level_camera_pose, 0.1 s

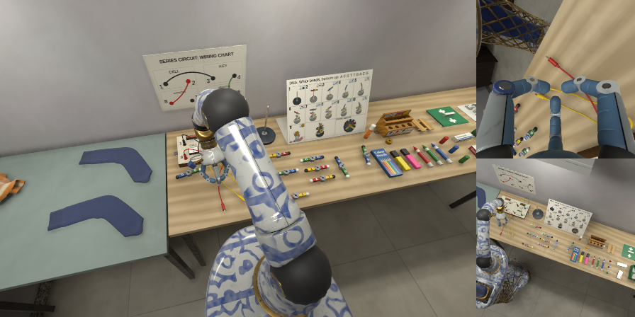R -75 726 431, 19 84 -51, -24 54 80, 21, tips 0 -18 132, 16 9 132, -16 9 132. Base. Head -14 53. Camera 813, 0 80 60, 100 0 0
R481681358519584449476554580021t500500500i500500500m500500500 B500500500 E500500

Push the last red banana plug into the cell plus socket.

R482688356519583447473556578021 E500499
